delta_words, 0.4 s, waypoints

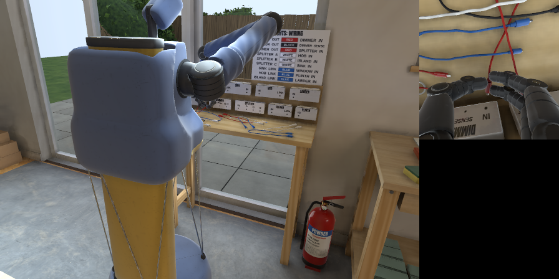R -18 482 1793, 1 99 12, -80 -7 60, 2, tips 0 -14 159, 15 9 160, -15 12 161. Camera 1377, 1 37 93, 100 -1 0

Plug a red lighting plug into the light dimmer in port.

R right 15 up 11 near 5 tipnear 1 ccw 12 tipright 3 close 2t500512493i500492495m500489494
